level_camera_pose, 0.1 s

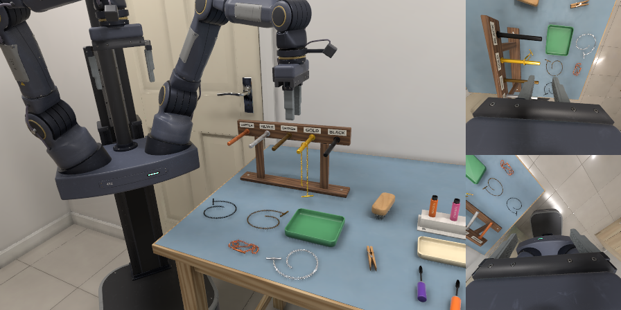R -263 115 809, 0 100 0, -93 0 -38, 110. L 130 229 817, 0 100 -1, -49 0 -87, 36. Camera 512, -3 37 93, 100 8 0
R434529452500600500407500462110 L532557454500600499451500413036

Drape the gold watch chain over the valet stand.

done
